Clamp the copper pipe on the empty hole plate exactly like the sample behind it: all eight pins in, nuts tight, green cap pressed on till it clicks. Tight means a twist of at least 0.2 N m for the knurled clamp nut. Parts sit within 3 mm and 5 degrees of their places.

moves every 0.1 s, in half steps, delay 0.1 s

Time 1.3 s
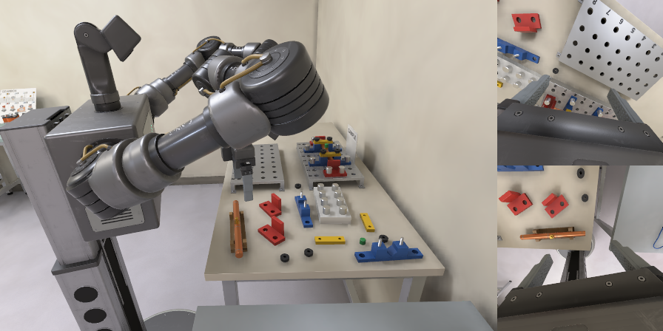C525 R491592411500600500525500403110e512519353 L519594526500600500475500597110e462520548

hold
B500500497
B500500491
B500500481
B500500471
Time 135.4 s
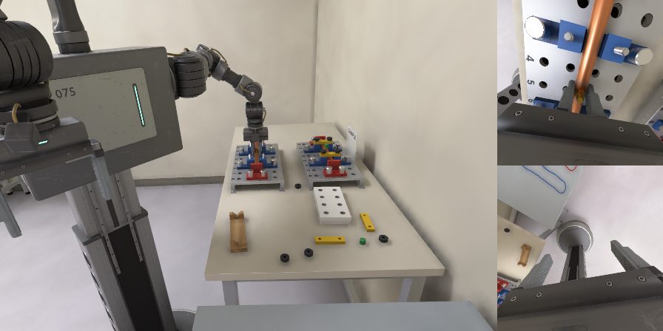C525 R430556337500600500429500429110e392484290 L500636559500600500600500498021e453527556

L499500498500500500500
hold
hold
L500500500500500500515
L500500500500500500509
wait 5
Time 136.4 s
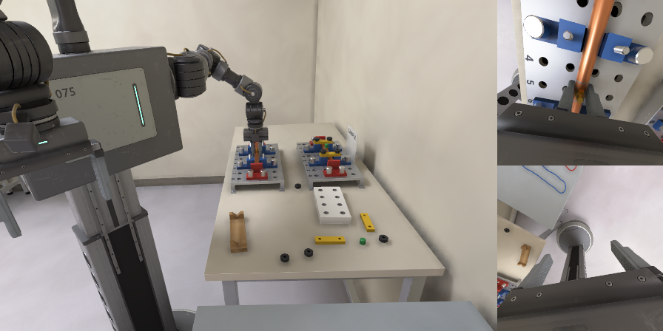C525 R430557337500600500429500429110e392484290 L500636559500600500600500498028e453527556

hold
L500490500
L500472500
L501454497e492472498
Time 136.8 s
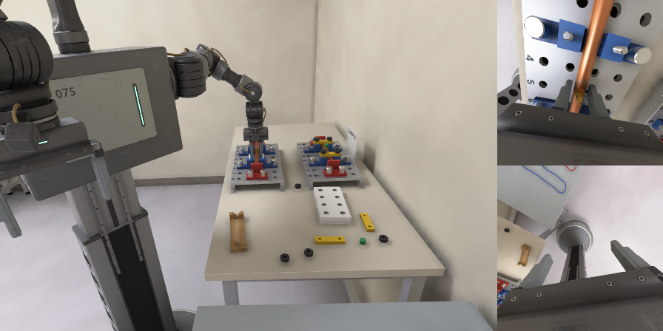C525 R430557337500600500429500429110e392484290 L501634559500600500600500498030e453527556

L505438489e493460497
L522436468500500500508e508460497
L547444440e537470497
L570464413500502500500e565488497
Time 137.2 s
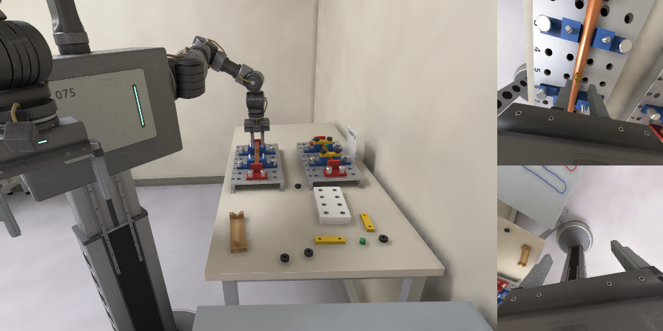C525 R430556337500600500429500429110e392484290 L503622555500600500600500498030e452519556

L582482395e588504495
L587498389498502501500e608518489
L588508387e618524482
L586512388500502500500e622524474
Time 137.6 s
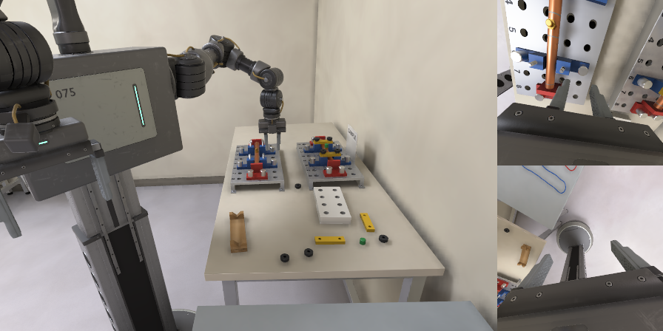C525 R430556337500600500429500429110e392484290 L520619534500600500600500497038e469519555

L585516389500502500500e624526463
L585520389500502500500e627528449
L586524388500502500500e627532438
L588524387500504500500
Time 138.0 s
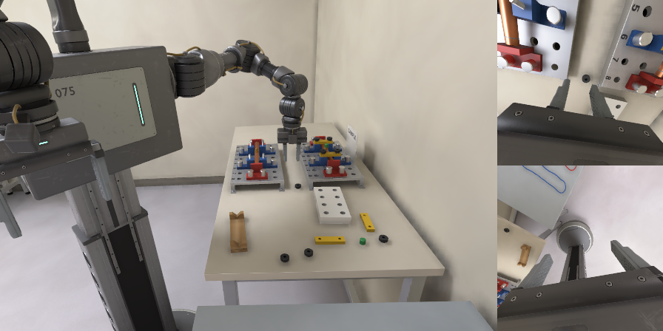C525 R430557337500600500429500429110e392484290 L535622514500600500600500496038e494524547

L586526390
L583528390
L583528390499502498500
L583528390
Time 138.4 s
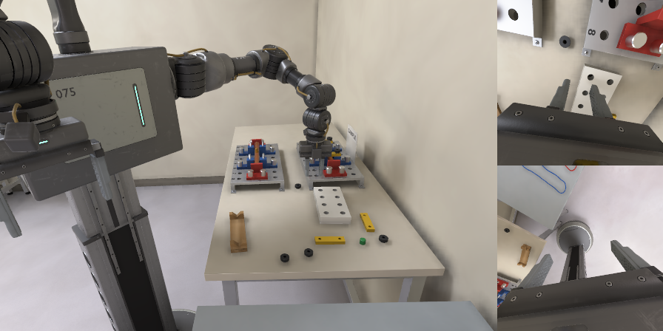C525 R430556337500600500429500429110e392484290 L555629488499600501600501494038e519529530

L584530392
L584532392500502500500e578522379
L586534390
L582534395501502497500
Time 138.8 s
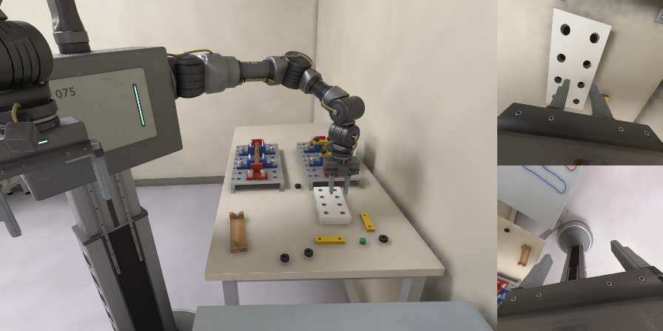C525 R430556337500600500429500429110e392484290 L573635465499600500600501493038e537534508

L575538403
L561536421
L541534446
L523526473
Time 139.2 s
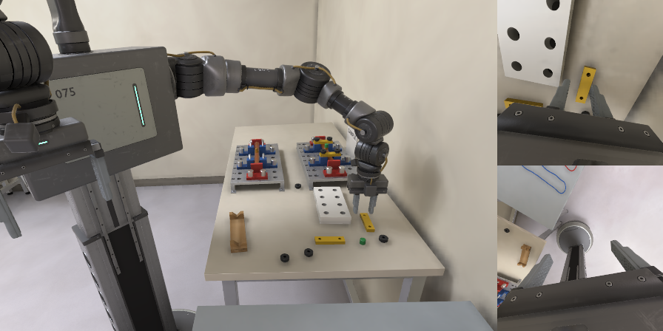C525 R430557337500600500429500429110e392484290 L587643447500600500600500492038e546541482

L511512491499502498500
hold
hold
hold
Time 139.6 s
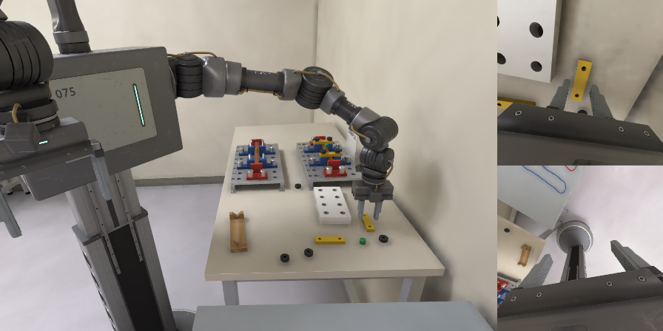C525 R430557337500600500429500429110e392484290 L589645444500600500600500491038e546544475

L499510503
L499522503
L499528503
L500524500500498500500
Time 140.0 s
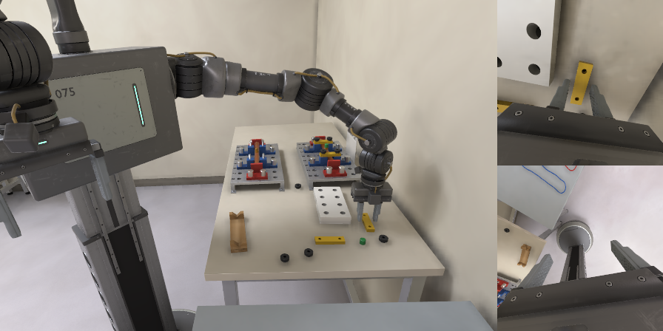C525 R430557337500600500429500429110e392484290 L589648445500600500600500491038e546545475

L500514500
hold
L500500500
L498500501500500500462
hold
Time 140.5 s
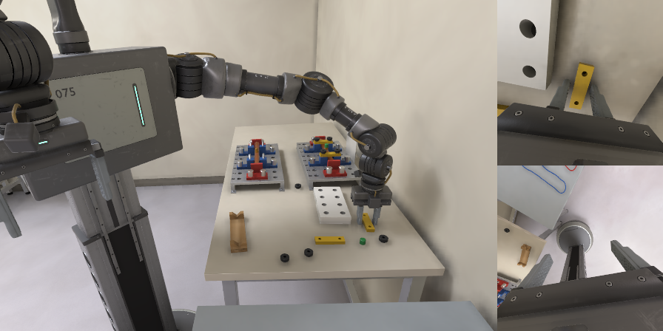C525 R430557337500600500429500429110e392484290 L589651445500600500600500492038e546547473

hold
hold
hold
hold
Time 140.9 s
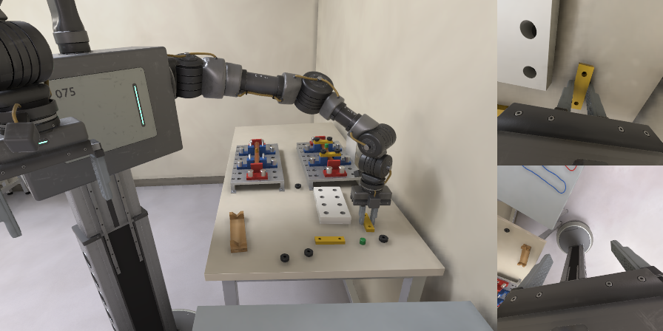C525 R430557337500600500429500429110e392484290 L589651445500600500600500492023e546547474

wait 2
L496480505502498499500
L489460517502494499500
L472442540500488500500
L454436569498482501500e484448602
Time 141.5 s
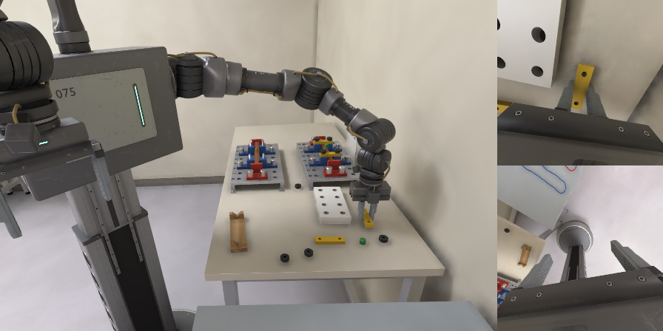C525 R430557337500600500429500429110e392484290 L587646447501600501600499495023e546545477

L439438593498476501500e467450625
L427446608499472503500
L422458614499466503500
L421464617501462502500
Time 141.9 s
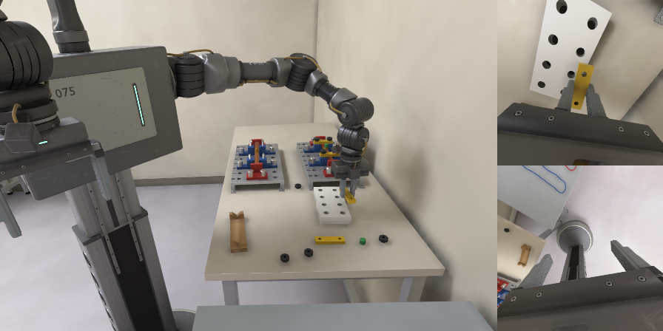C525 R430557337500600500429500429110e392484290 L575634466500600500599500513023e540535501

L420470618501458502500
L420474618500454500500
L418478619498450501500e405478599
L420480618498448501500e398480592
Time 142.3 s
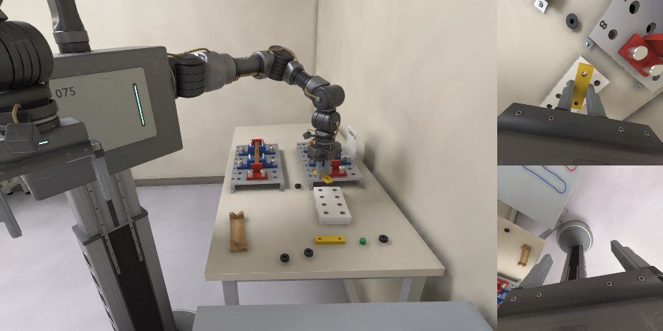C525 R430557337500600500429500429110e392484290 L559628490501600500591499542023e524530525

L418480619500444500500e391480582
L420482618501442502500e389478576
L421484620501442502500e385480566
L421486620500444500500e383480556
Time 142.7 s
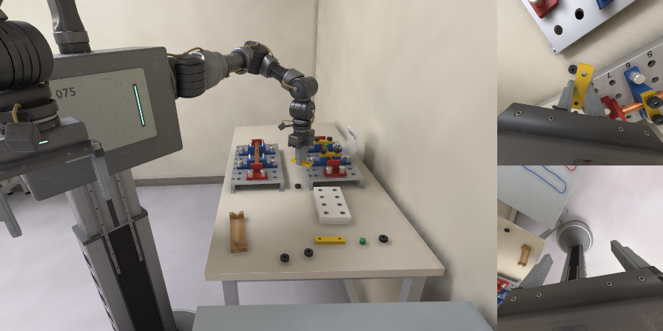C525 R430556337500600500429500429110e392484290 L542624514500600500567500574023e502525543

L420486618500448500500e386480545
L421486617500452500500e391482534
L419488621501456502500e395484526
L420488618500460500500e400484518
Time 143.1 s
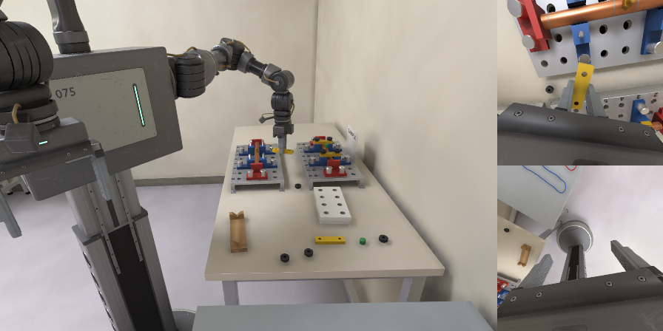C525 R430557337500600500429500429110e392484290 L528622536500600500540500592023e479522553

L420490618500466500500e410486512
L421492617500470500500
L425498612501474502500
L433504602503478501500
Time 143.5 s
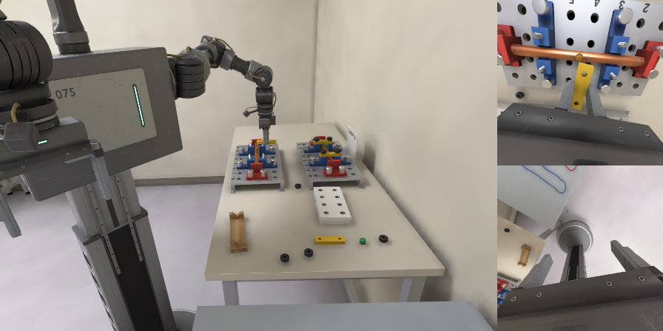C525 R430556337500600500429500429110e392484290 L510620563500600499513501599023e460519555

L450510576502484499500
L467514551502490499500
L482512524501494502500
hold
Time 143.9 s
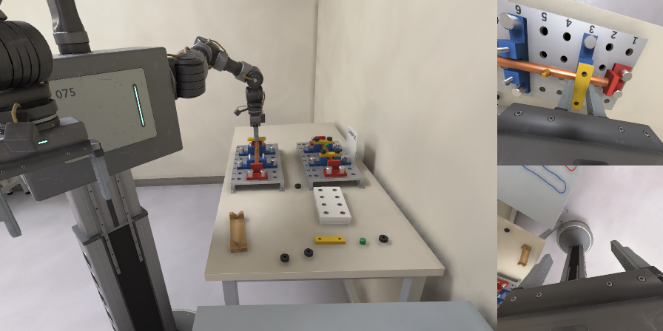C525 R430556337500600500429500429110e392484290 L501622577500600500502500600023e453519556

L502500499500500500500
hold
hold
L499502498
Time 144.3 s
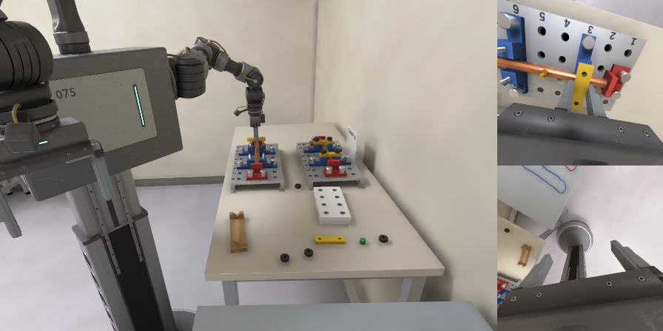C525 R430557337500600500429500429110e392484290 L501623577500600500502500600023e453520556

L499506498
L500510500
L502512499
L502512499
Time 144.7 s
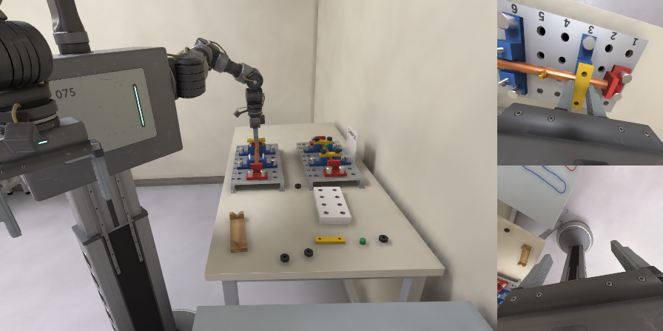C525 R430557337500600500429500429110e392484290 L500624577500600500502500600023e453521556

L500510500
L498510501
L500512500
L500512500
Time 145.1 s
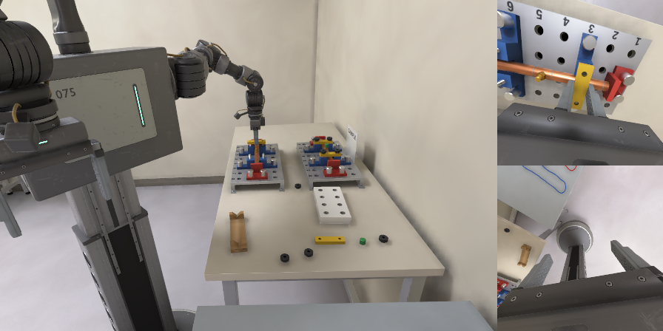C525 R430556337500600500429500429110e392484290 L500627577500600500502500600023e454522556

L500510500
L499510498
L499512498
L500510500
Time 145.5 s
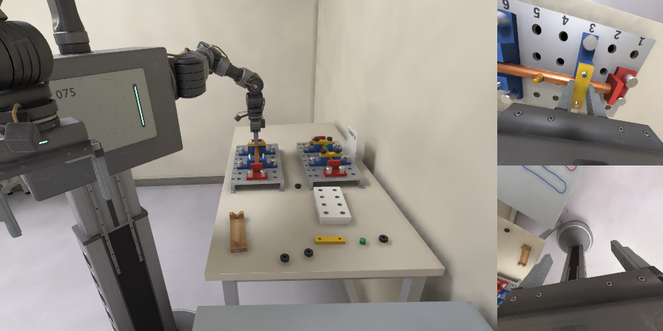C525 R430556337500600500429500429110e392484290 L501629577500600500502500600023e455524556

hold
hold
hold
L499500498500498500514
L500500500500498500509
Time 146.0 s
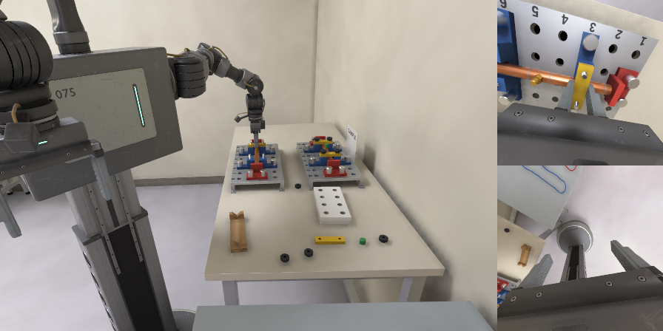C525 R430557337500600500429500429110e392484290 L501630577500600500502500600023e455525556

L500500500500500500500
hold
hold
hold
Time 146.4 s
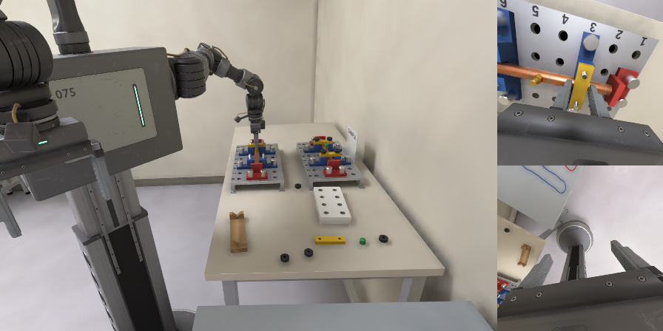C525 R430557337500600500429500429110e392484290 L501630577500600500502500600032e455525556

L500490500
L500472500
L503456486500506500506
L510448465500516500500
L523454430500528500500
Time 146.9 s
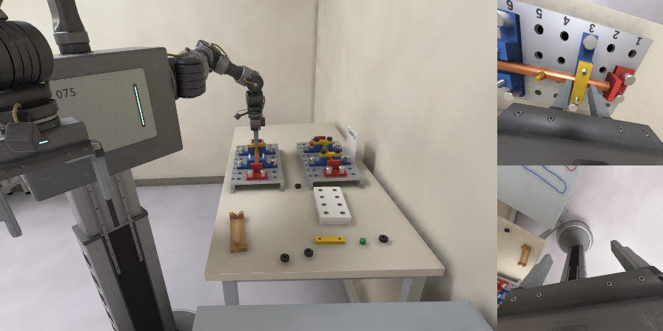C525 R430556337500600500429500429110e392484290 L501625576500600500503500600032e454522556

L535468398500540500500
L544486375500550500500e528488498
L546500366498556501500e549502499
L550508362498566501500e565508497
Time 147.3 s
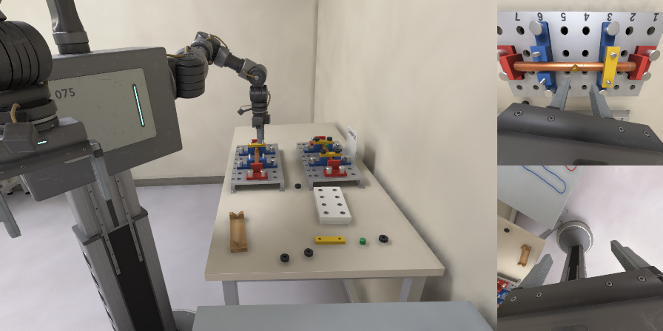C525 R430556337500600500429500429110e392484290 L507618558500600501529499596038e456515555

L549514364498576501500e582512494
L548516365498584501500
L544516368498590501500
L544518370500594500500
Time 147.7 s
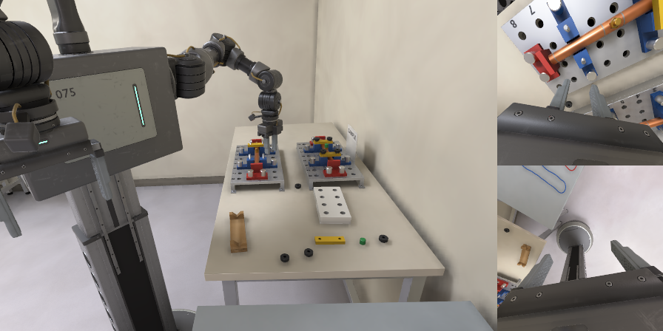C525 R430556337500600500429500429110e392484290 L517621530500600501572500569038e472517554

L543520376499596498500e611526465
L541520381497596499500e612534452
L541520384498598501500e614532444
L538522384500596500500e615536434
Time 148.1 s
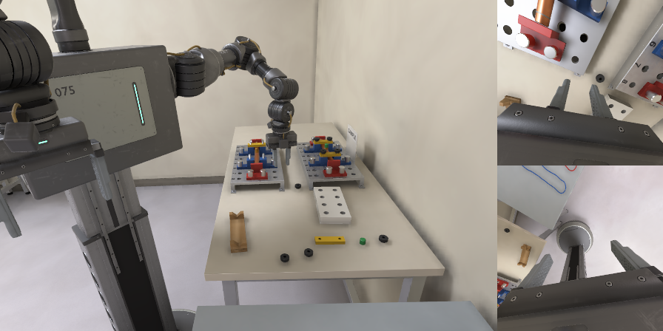C525 R430556337500600500429500429110e392484290 L526624504500600500600500508038e496522546

L540520380500596500500
L543524376500594500500
L545524372500594500500
L545526369500588500500
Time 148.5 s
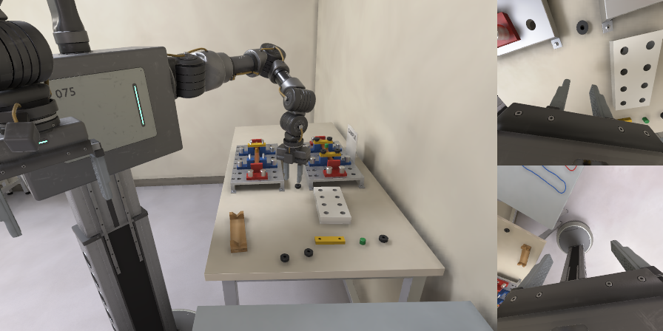C525 R430556337500600500429500429110e392484290 L534629480500600500582500443038e519529530

L546526366500584500500
L546528366499574498500
L546530366497566499500e564524369
L543534373500554500500e553520369
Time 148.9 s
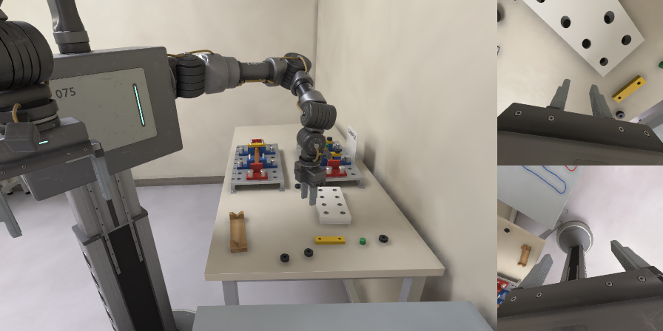C525 R430557337500600500429500429110e392484290 L543635453500600501536500407038e537537506

L542534379499546498500e539526374
L533536401499536498500
L524534434499526498500
L513524465499514498500
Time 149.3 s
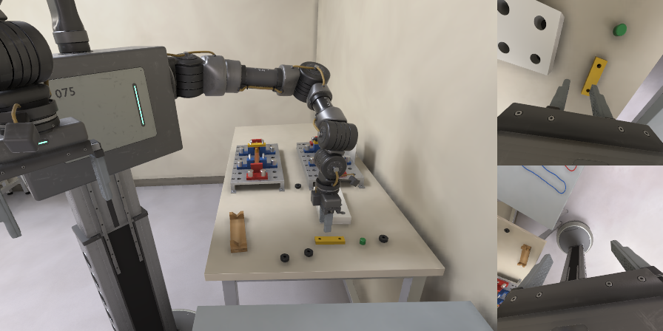C525 R430557337500600500429500429110e392484290 L552642429500600500502500400038e546541481

L504512488500506500500
hold
hold
hold
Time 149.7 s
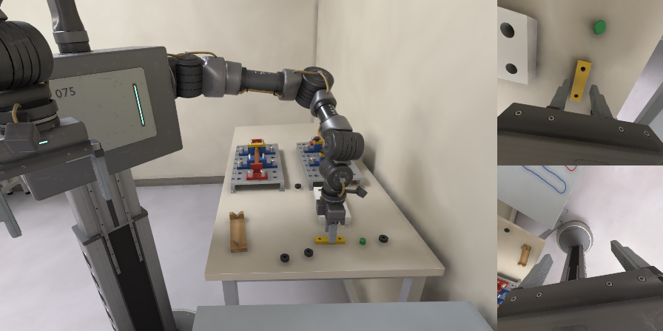C525 R430556337500600500429500429110e392484290 L553645424500600500495500400038e546544475

L501510502
L501520502
L499526503
L499524503
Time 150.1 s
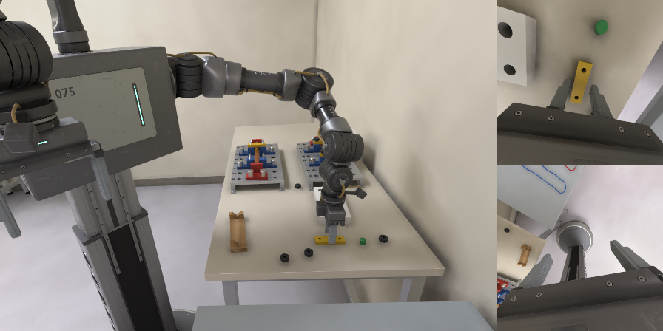C525 R430557337500600500429500429110e392484290 L553647424500600500496500400038e546545475

L500516500
hold
L499500498
L498500501499500498462
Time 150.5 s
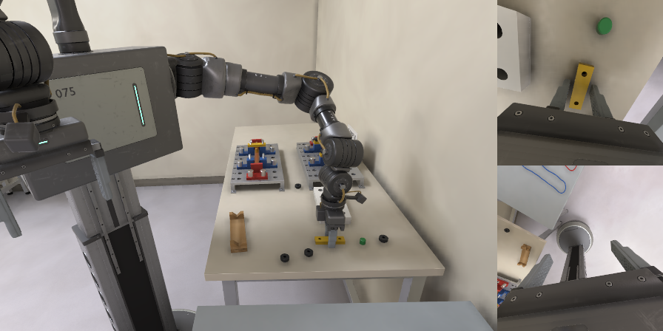C525 R430557337500600500429500429110e392484290 L553651424500600500496500400038e546547474

hold
hold
hold
hold
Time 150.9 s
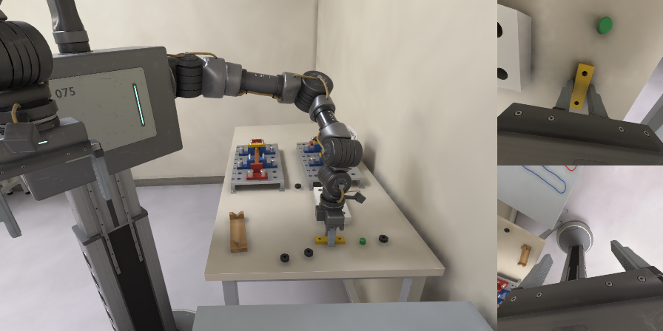C525 R430556337500600500429500429110e392484290 L553651424501600500496500400023e546547474

hold
hold
hold
L497482507
L492462517
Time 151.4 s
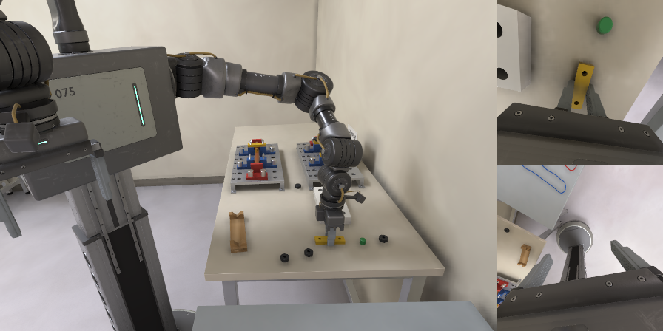C525 R430557337500600500429500429110e392484290 L553651424501600500495500400023e546547474

L479446545
L465440574
L454442600
L446448617
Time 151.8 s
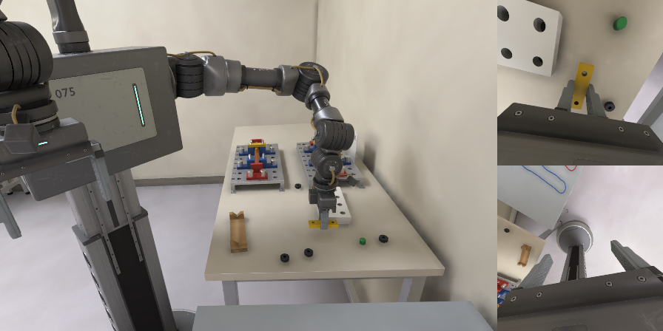C525 R430557337500600500429500429110e392484290 L548640435501600500495500400023e545541485

L443458624
L442464622501498502500
L442468622
L441470625
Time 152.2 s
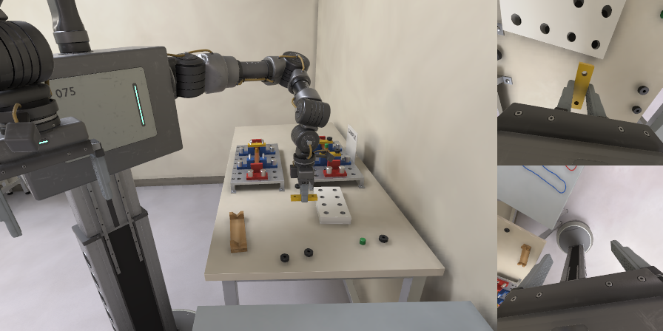C525 R430556337500600500429500429110e392484290 L537631460501600500496500400023e535535511

L440474626e395466617
L440476626e385468612
L441478625e371470602
L441478628501498502500e362468589
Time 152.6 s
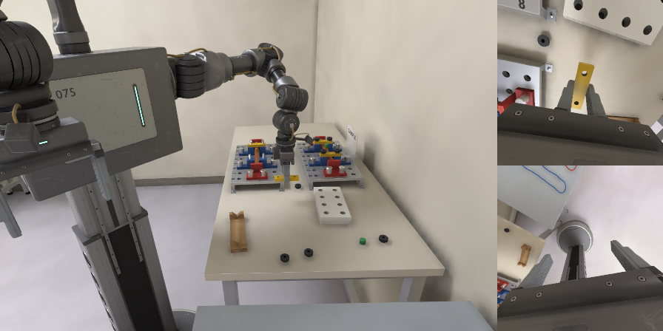C525 R430556337500600500429500429110e392484290 L525626486501600500496500400023e514528534

L441480625e355468574
L442480622
L440482623
L441486625500498500500e358468532
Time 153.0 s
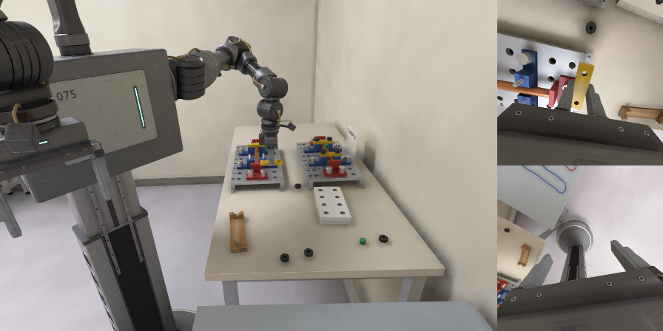C525 R430556337500600500429500429110e391485290 L513622512500600500497500400023e485521551

L444492621
L451498607
L463508582
L477512552
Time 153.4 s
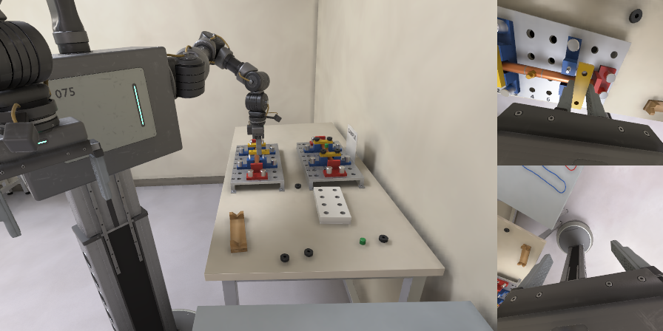C525 R430557337500600500429500429110e392484290 L502621535500600500498500400023e459515555

L489510524
hold
hold
hold
L500500500
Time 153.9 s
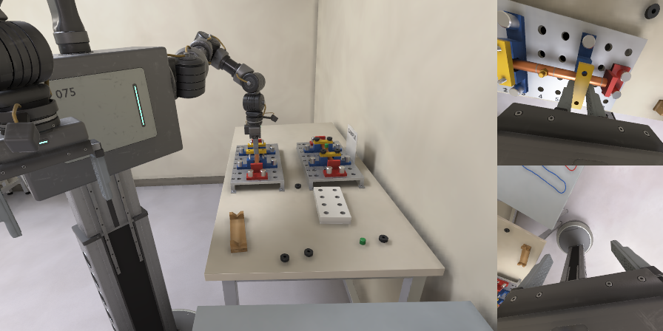C525 R430557337500600500429500429110e392484290 L500623540500600500498500400023e454515555

L500502500
L500506500
L502510499e501514502
L502512499500498500500
